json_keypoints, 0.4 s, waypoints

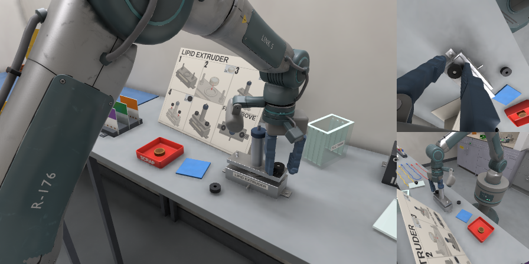R 559 -276 75, 0 0 -100, -19 98 0, 36. Camera -7 -267 473, 84 26 -47, 28 -96 -4
{"arm": {"points": [559.1, -276.4, 194.6, 564.7, -303.5, 74.6, 553.8, -248.6, 74.7]}}

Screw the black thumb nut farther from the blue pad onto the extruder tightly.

{"arm": {"points": [550.0, -288.6, 194.6, 578.7, -302.0, 74.6, 521.8, -274.5, 74.6]}}
